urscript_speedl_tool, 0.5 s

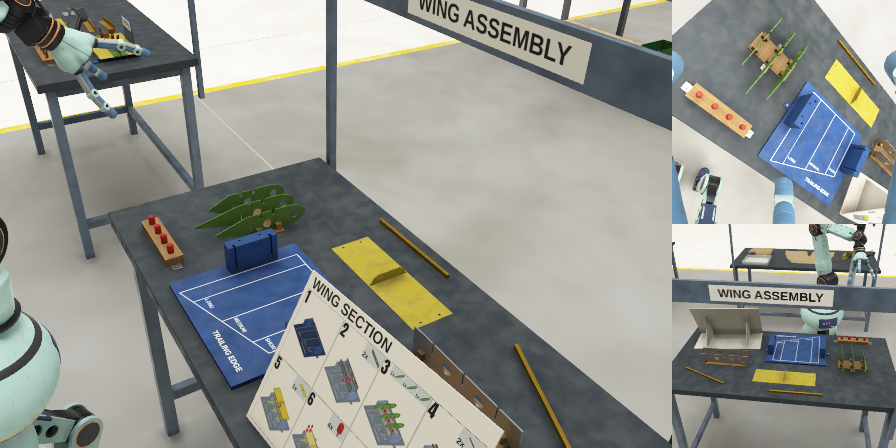R -454 506 1330, 58 71 40, 68 -14 -72, 142, tips 0 -82 147, 71 41 147, -71 41 147. Base. Camera 939, 0 54 84, 100 -1 0

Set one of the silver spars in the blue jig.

speedl(in_tool([0.000, 0.000, 0.000, 0.00, 0.00, 0.00]), a=5)
rq_move(0)
set_thumb([0.000, 0.000, 0.000])
set_index([0.000, 0.000, 0.000])
set_middle([0.000, 0.000, 0.000])
set_base([0.035, -0.015, -0.106])
